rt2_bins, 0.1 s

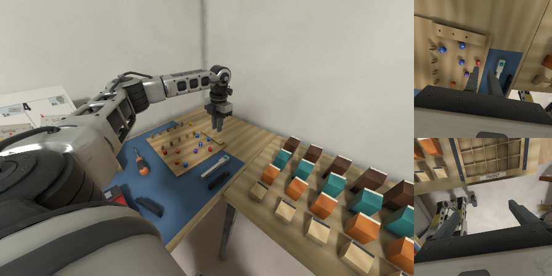R 294 -407 248, 0 0 -100, 0 -100 0, 110. L 518 346 136, -1 0 -100, -16 -99 1, 20. Base. Head 40 37. Camera 107 56 461, 61 51 -61, 64 -77 0

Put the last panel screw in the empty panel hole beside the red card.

0 128 128 128 128 128 128 0 140 131 123 128 128 129 209 128 128 128 128 128
